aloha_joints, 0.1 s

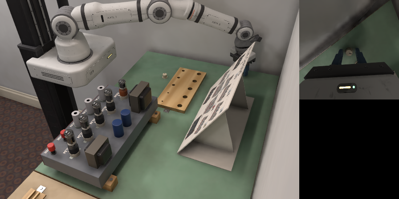R joints -23 78 34 5 61 -37, 773 322 19, 8 12 -99, 85 -53 0, 40. Torso joints 534. Base. Camera 902 -896 795, -36 69 -62, 90 42 -6
[-0.400, 1.369, 0.597, 0.096, 1.059, -0.649, 0.36, 0.534, 0.000, 0.000, 0.000]

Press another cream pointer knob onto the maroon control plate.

[-0.401, 1.366, 0.604, 0.095, 1.055, -0.640, 0.00, 0.534, 0.000, 0.000, 0.000]
